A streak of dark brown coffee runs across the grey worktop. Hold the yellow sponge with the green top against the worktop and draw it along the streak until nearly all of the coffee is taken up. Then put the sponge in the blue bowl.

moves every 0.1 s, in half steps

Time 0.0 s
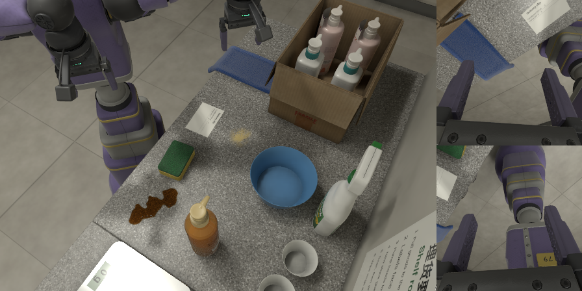C559 R433624353500600500403500477068e379587362 L509626387500600500403501477068e454588379

R496500502 L496498502
L504498501504504495500
L516496499507508490500
L535492497516518479500
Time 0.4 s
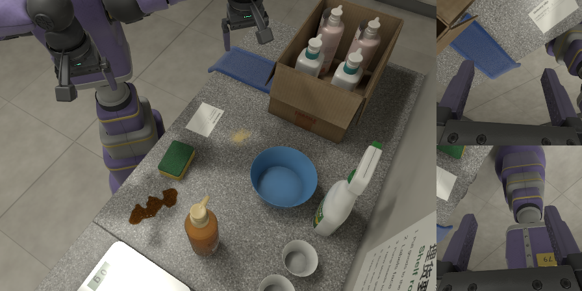C559 R433624352500600500403500477068e379587362 L512626386506600505402507482068e454589379

R498498503 L559488492530530467500
L574484486543538460500
L583480480552546454500
L582478474558550456500
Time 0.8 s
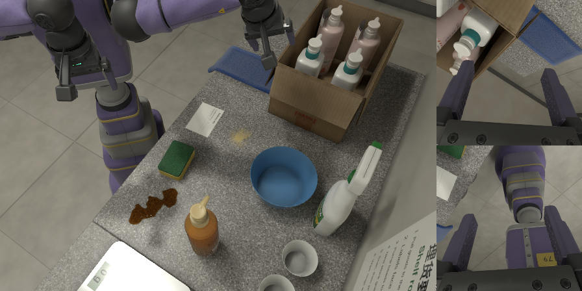C559 R434624352500600500403500477068e379587362 L529622382540586530409535520068e456596375

L577476471563548457500
L571478469566548460500
L565480464568546464500
L560480460571544466500
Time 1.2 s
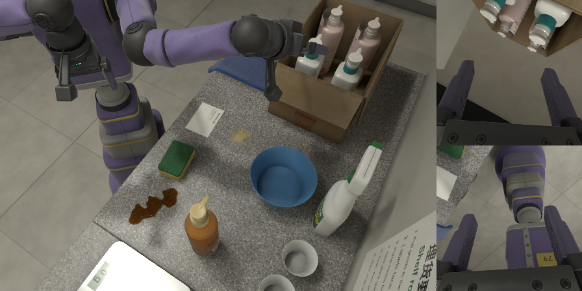C559 R433624353500600500403500477068e379587362 L545618374574550546435534567068e459609371

L554480458573542467500
L547482455574540468500
L539484455577538468500
L534486455577536468500
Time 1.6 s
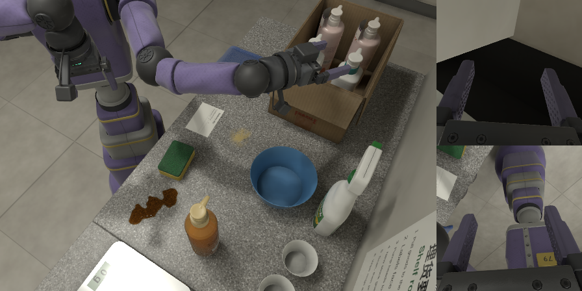C559 R433624353500600500403500477068e379587362 L555615364593505537463499593068e462623371

L526488452579534469500
L519488452579532469500
L513490452580530468500
L505492454581528466500
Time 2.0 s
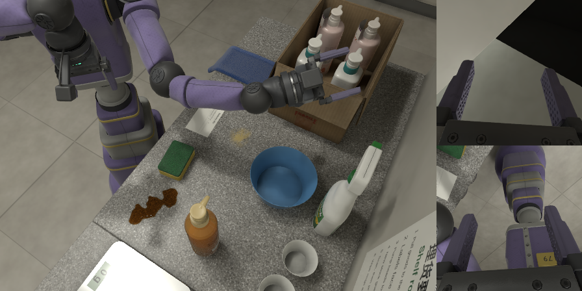C559 R433624353500600500403500477068e379587362 L560613352595469507478450584068e466638374

L497494455581528466500
L487494455579526465500
L478494456578524464500
L469498459579524462500
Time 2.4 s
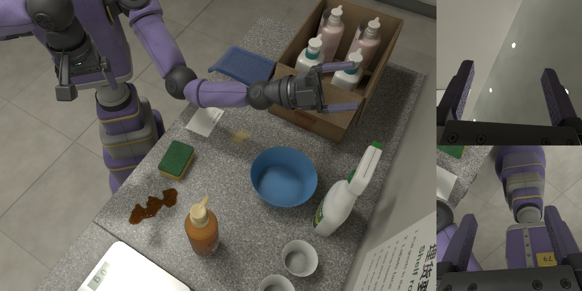C559 R433624353500600500403500477068e379587362 L558613342582454466472416547068e471651384

L459502459580524460500
L447506460577524458500
L435510460574526458500
L423516462575528457500
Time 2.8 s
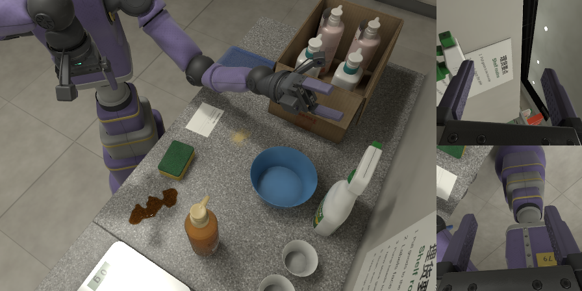C559 R434624353500600500403500477068e379587362 L546615333558463428449414503068e482659401

L411526465574530456500e574470601
L400538470572534454500e572448597
L391548475572536454500e562428580
L384558485569538455500
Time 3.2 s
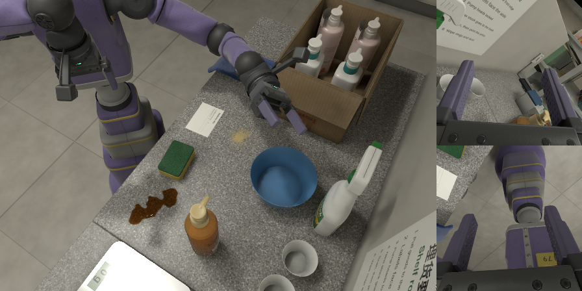C559 R434624353500600500403500477068e379587362 L528623327534490406425438480068e496650421

L381568495565540457500
L384574510562542461500
L390578522559542465500
L396582534557542468500
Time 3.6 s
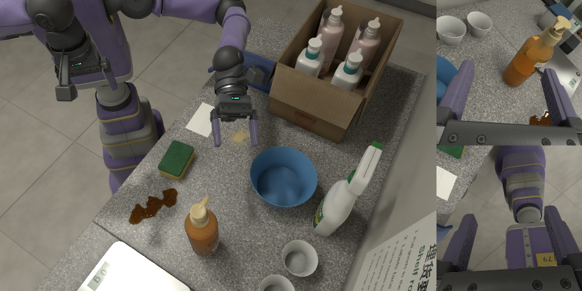C559 R433624353500600500403500477068e379587362 L502641329505534406404476486068e502635429

L401582545556544469500
L405582556553544473500
L410580565552544474500
L423574572550542477500
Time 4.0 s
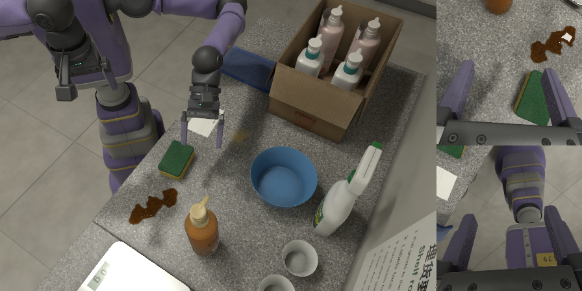C559 R433624353500600500403500477068e379587362 L483659341489568428401497513068e503631430

L433566575544540481500
L445554569538534486500
L458540559531528489500
L472526544523520493500
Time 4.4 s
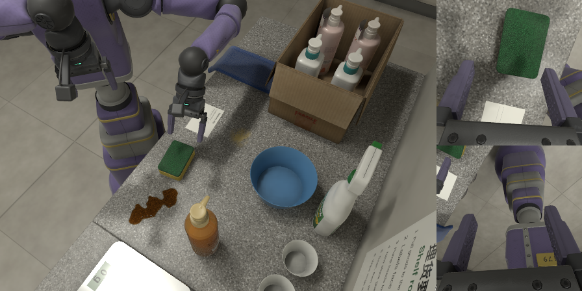C559 R433624353500600500403500477068e379587362 L474669353483584449406501533068e503632429

L481516531515514496500
L488508519508508499500
hold
hold
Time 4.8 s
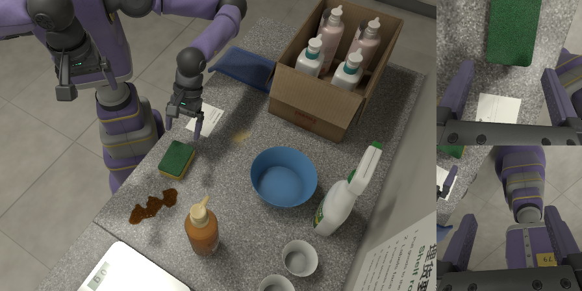C559 R433624353500600500403500477068e379587362 L471672357481588457408500540068e503632429

hold
hold
hold
L495496504
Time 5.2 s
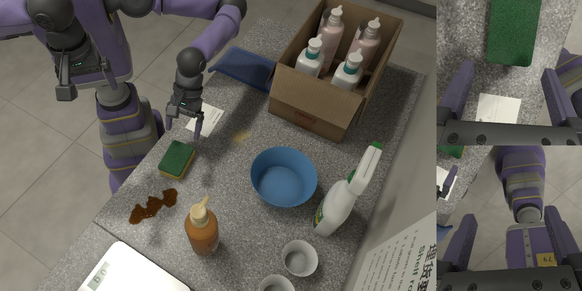C559 R433624353500600500403500477068e379587362 L471672357481588457408500540068e503632429

hold
hold
L497500500
L494512495
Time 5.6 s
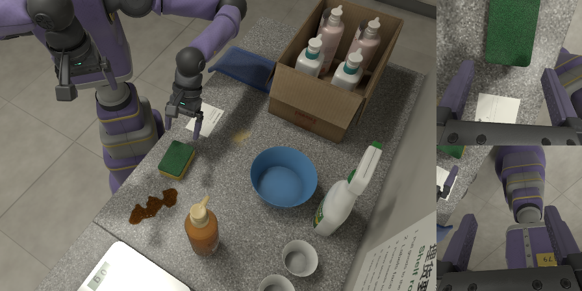C559 R433624353500600500403500477068e379587362 L471672357481588457408500540068e503632429

L490524487500502497500
L487536478
L485544474500502500500
L485540476
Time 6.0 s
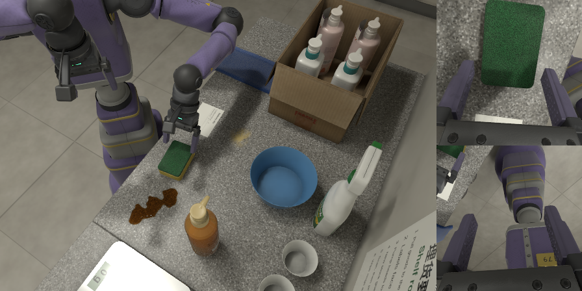C559 R433624352500600500403500477068e379587362 L468681352481588457409500541068e501640424

L487532480
L488528483
L488526483
L491524486
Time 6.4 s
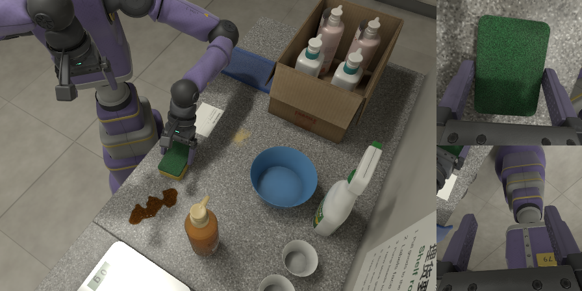C559 R433624353500600500403500477068e379587362 L466687347481588457409500541068e498646420

L493518490
L494508495
hold
hold
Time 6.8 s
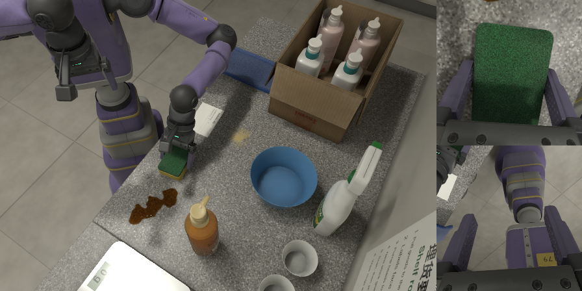C559 R433624353500600500403500477068e379587362 L466689346481588457409500541068e497648418

L499498502500500500473
hold
hold
L496498502
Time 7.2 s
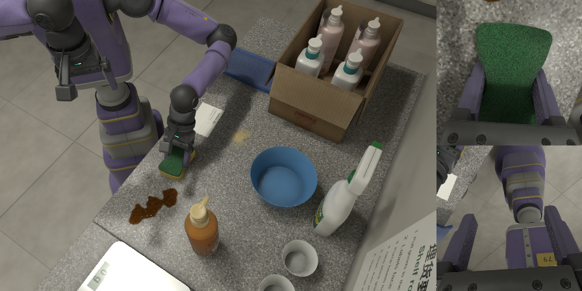C559 R433624353500600500403500477068e379587362 L466689346481588457409500541044e497648418

hold
hold
hold
hold
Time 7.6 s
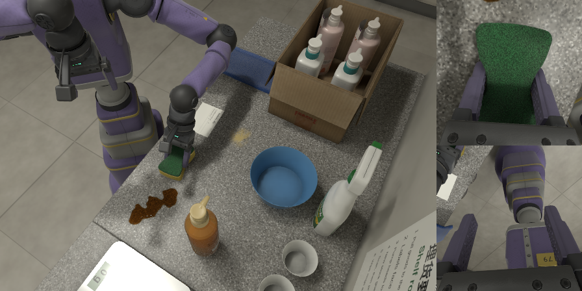C559 R433624353500600500403500477068e379587362 L466689346481588457409500541043e497648418

hold
hold
hold
hold
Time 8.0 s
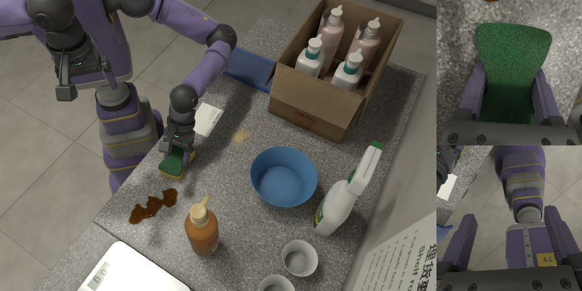C559 R433624353500600500403500477068e379587362 L466689346481588457409500541043e497648418

hold
hold
L497484500498498499500
L494468495498494499500
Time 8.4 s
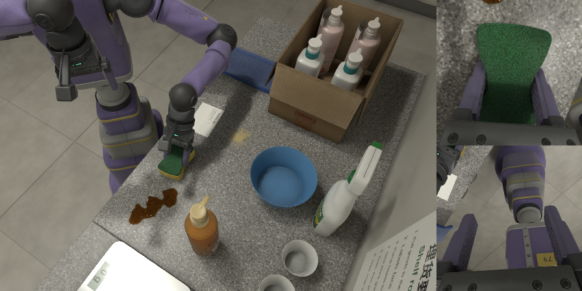C559 R433624353500600500403500477068e379587362 L466688346481588457409500540043e497648418

L478464473500490500500
L460470447500486500500
L447484427500486500500
L440494420500486500500
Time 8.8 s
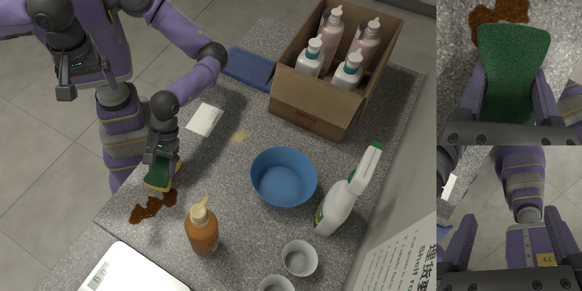C559 R433624352500600500403500477068e379587362 L458682335485588456405500532043e490652405

L439498419500486500500
L440500420500486500500
L441500423498486499500
L444504428497486500500
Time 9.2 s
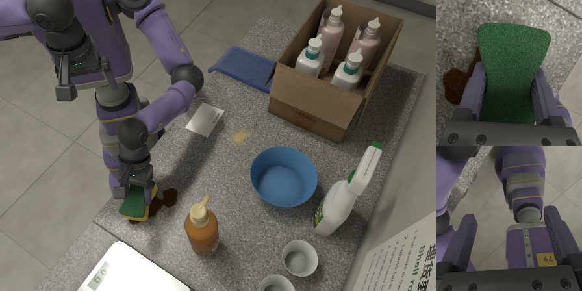C559 R433624352500600500403500477068e379587362 L445682316491589455402500522043e475652387

L457518445497486500500
L471530463498488499500
L486532482498492499500
L497528498499494502500
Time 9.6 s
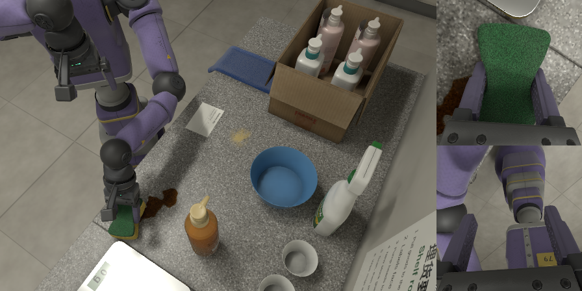C559 R433624352500600500403500477068e379587362 L438689307495588454401501513043e464652380

L500516503
hold
L500504503500500500497
hold
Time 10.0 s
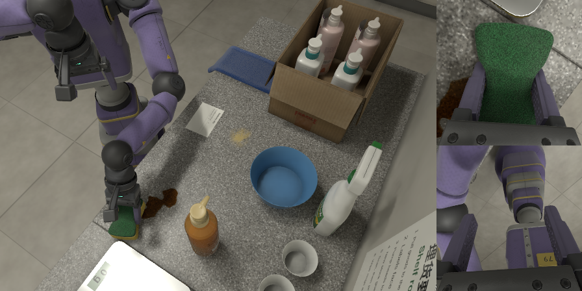C559 R433624353500600500403500477068e379587362 L439690307495588453401500512043e464652381

hold
hold
hold
L510502510
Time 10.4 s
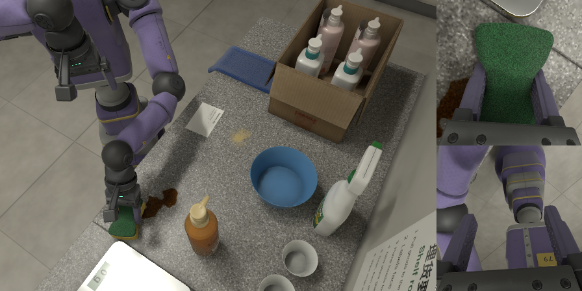C559 R433624353500600500403500477068e379587362 L439690307494588453401500512042e464653381

L524502518
L533502525
L540502530501500498500
L544502531
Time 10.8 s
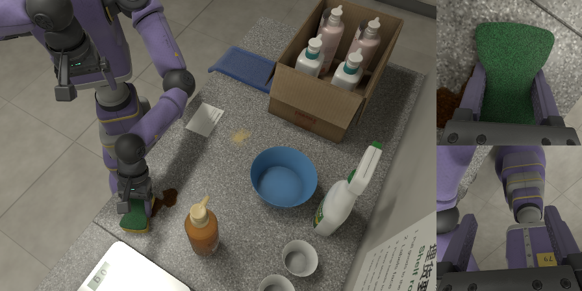C559 R433624352500600500403500477068e379587362 L445690311495588453401500512042e470654385

L544502531
L543502530
L543502530
L543502530
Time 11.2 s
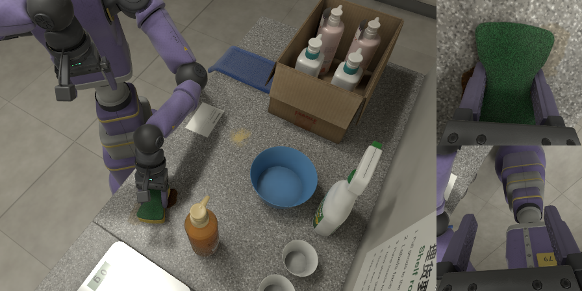C559 R433624353500600500403500477068e379587362 L455690317495588453401500512042e477655391

L543502530
L541502529
L538502529
L532502524
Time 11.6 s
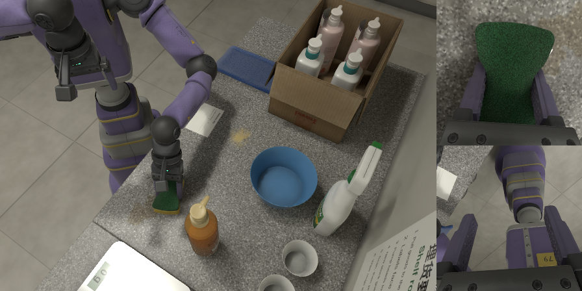C559 R433624353500600500403500477068e379587362 L464690323495588453401500512042e484655398

L522502517e518492513
L512502511
hold
hold
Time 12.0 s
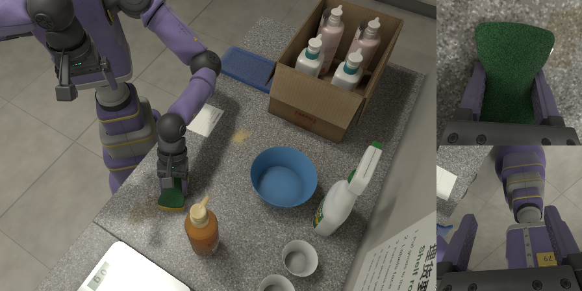C559 R433624353500600500403500477068e379587362 L466690324495588453401500512042e486654400

L502486504
L505470504500498500500
L522452504498492499500
L542440504498484499500
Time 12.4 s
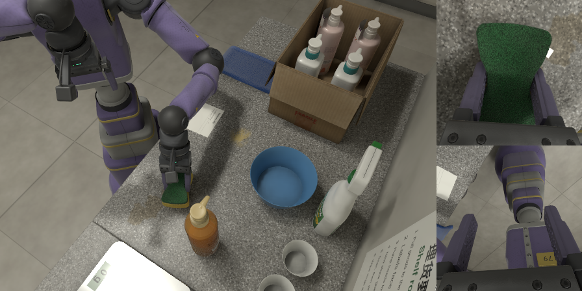C559 R434624353500600500403500477068e379587362 L470682325497588453400501507042e488651400

L562440504497476500500
L579442505497470500500
L585446507498468499500
L587450508498466499500
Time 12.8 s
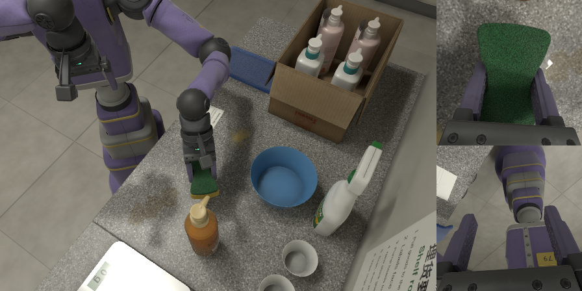C559 R434624353500600500403500477068e379587362 L488670325508587452401500485042e492645401

L591458506496466499500
L594468506496464499500
L597480508497462498500
L598490509497462498500
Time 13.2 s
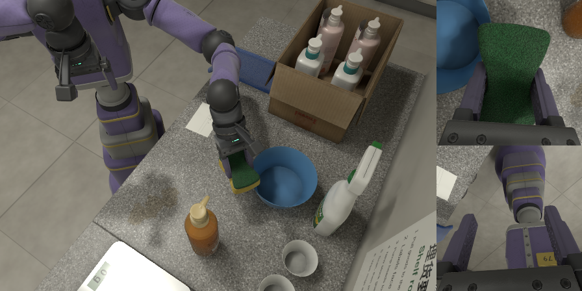C559 R433624353500600500403500477068e379587362 L510664326521586454409500458042e495640402

L597496508497464498500
L591498509498466496500
L577498508498470496500
L562498507498474496500
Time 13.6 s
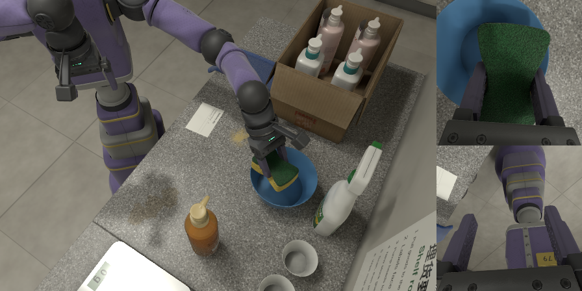C559 R434624353500600500403500477068e379587362 L529664327533585459422500437042e494637399

L544498505498482496500
L526498505500488497500
L510498503
hold
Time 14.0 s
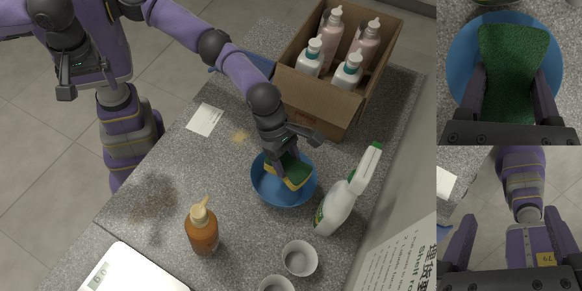C559 R433624353500600500403500477068e379587362 L535664327536585462427500432042e493635396

L496498505498500499500
hold
hold
hold
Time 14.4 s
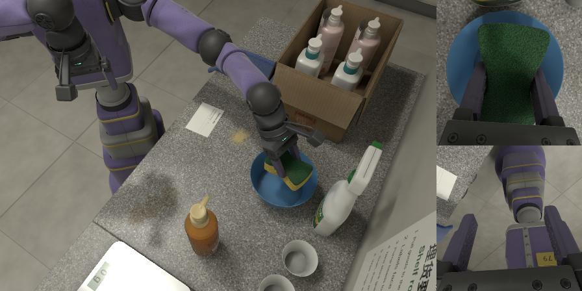C559 R434624353500600500403500477068e379587362 L535664328537585461427500432042e493635396

hold
L494498505
L492498507
hold
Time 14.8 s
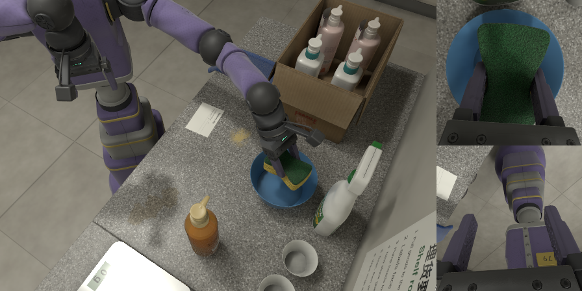C559 R433624353500600500403500477068e379587362 L535664328537585461427500432042e493635397

L495496504
hold
hold
L496512505
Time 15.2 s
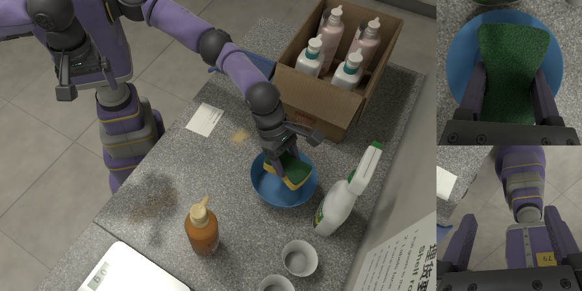C559 R433624353500600500403500477068e379587362 L535664328537585461427500432042e493635397

L496526505
L496542505
L496556505
L496558505
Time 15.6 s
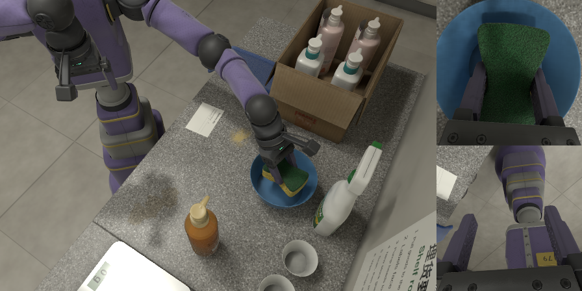C559 R434624353500600500403500477068e379587362 L535675328537585461427500432042e492639397

L496552505
L495542504500500500500
L495534504
L496526505
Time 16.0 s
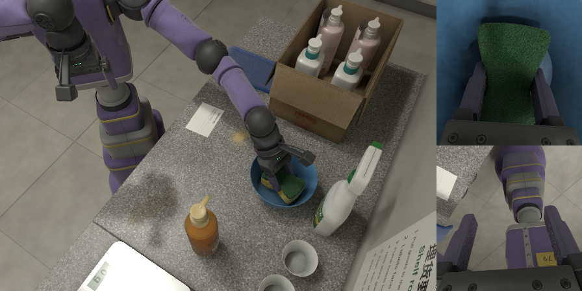C559 R433624353500600500403500477068e379587362 L535685328537585461427500432042e490642396

L495518506
L494508505
hold
hold
